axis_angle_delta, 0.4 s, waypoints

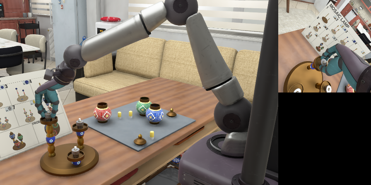R 597 288 185, 0 0 -100, 95 32 0, 20, tips 15 28 124, 24 61 126, 6 64 125, -10 40 66, -21 39 59. Base. Camera -220 772 566, 61 -73 -31, -76 -65 2

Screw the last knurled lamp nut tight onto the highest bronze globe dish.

position: -0.1 -0.1 0.0; rotation: -0.01 -0.01 -1.00 35.3; gripper: 0.2; thumb: 0.3 2.1 -0.6; index: -0.2 -1.0 -0.3; middle: -0.1 -1.0 -0.3; ring: 0.0 0.0 -0.4; little: 0.1 0.1 -0.5
base: 0.0 0.0 0.0
